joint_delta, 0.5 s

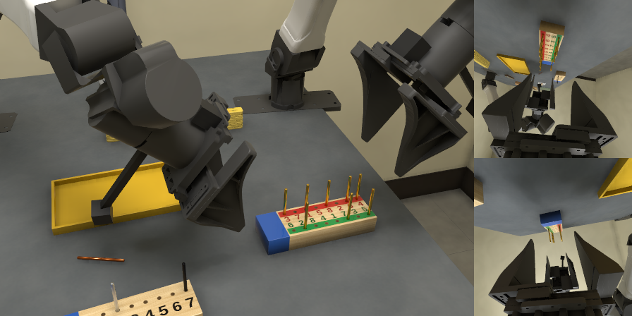R joints 41 50 54 45 50 -46, 433 135 73, -11 76 -64, -99 -15 0, 75. L joints -18 24 78 86 48 -103, 423 332 124, 10 -66 -74, 99 15 0, 75. Camera 900 81 461, -82 12 -56, 15 99 0

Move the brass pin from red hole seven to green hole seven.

done
